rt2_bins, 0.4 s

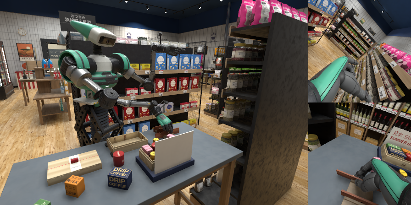R 521 129 39, 23 28 -93, 84 -53 5, 0, tips 15 38 124, 24 51 126, 6 53 125, -9 40 62, -21 40 56. L 474 428 605, 99 1 -13, 2 -100 5, 72, tips 15 12 123, 15 -106 124, 6 -43 74, -10 -40 66, -21 -39 60. Base. Camera 892 -828 518, -45 85 -26, 88 47 1

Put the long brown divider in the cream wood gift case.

0 128 128 139 128 128 128 254 128 128 128 128 128 128 128 128 128 128 128 125 128 128 126 128 128 128 128 128 128 65 128 128 128 128 128 128 128 128 128 128 128 128 128 128 128 128 128 128
